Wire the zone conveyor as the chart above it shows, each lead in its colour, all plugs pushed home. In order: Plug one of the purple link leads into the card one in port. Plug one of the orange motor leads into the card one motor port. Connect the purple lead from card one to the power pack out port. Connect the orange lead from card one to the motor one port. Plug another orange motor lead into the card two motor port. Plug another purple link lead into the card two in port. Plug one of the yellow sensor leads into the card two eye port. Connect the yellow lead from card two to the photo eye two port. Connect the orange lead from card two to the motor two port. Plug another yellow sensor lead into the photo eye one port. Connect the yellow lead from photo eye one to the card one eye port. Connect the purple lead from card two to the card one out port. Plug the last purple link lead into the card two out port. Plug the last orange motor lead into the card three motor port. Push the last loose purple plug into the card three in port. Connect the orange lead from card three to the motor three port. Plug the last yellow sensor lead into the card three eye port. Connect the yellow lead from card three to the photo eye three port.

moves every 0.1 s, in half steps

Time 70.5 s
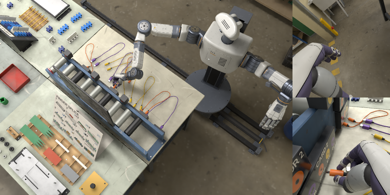C567 R424957463459581458428501570002t513535625i516559626m506545563r490543556l478542551e479900544 L646867372500600500552500585096t515512623i521394624m504394625r487393622l472396602e708882411

hold
hold
hold
R498498499500502500500
R496498498500506500500
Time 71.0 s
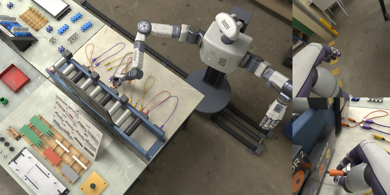C567 R424957463459581458429500570002t513535625i516559626m506545563r490543556l478542551e479900544 L646867372500600500552500585096t515512623i521394624m504394625r487393622l472396602e708882411

R495498496500512500500
R496498494500514500500
R497498492500510500500
R497500496500508500500
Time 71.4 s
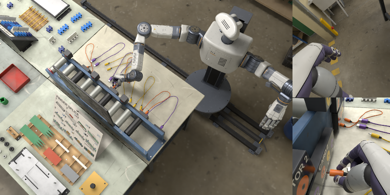C567 R423956462455581461435501576002t513535625i516559626m506545563r490543556l478542551e478899539 L646867372500600500552500585096t515512623i521394624m504394625r487393622l472396602e708882411

R495500496
R494500493
R493500490500502500500
R493500490t501511497i502488496
